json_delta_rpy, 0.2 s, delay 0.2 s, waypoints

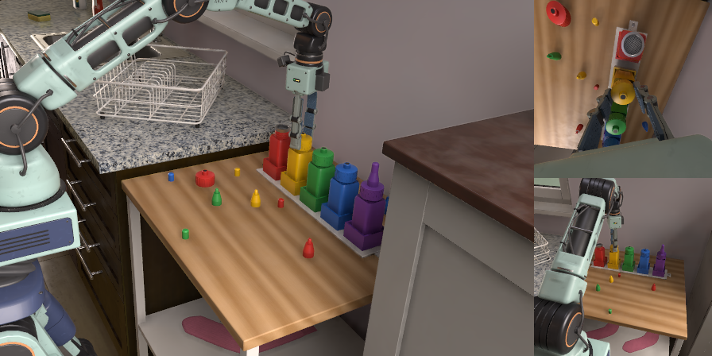R 674 51 146, 0 0 -100, 90 44 0, 46. Base. Camera -85 -1015 700, 47 75 -46, 86 -51 5

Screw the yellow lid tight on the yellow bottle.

{"arm": {"position": {"x": 0.4, "y": 0.9, "z": -0.5}, "rotation": {"roll": 0.0, "pitch": 0.0, "yaw": -40.4}, "grip": 0.32}, "base": {"forward": 0.0, "left": 0.1, "turn_left": 0.0}}
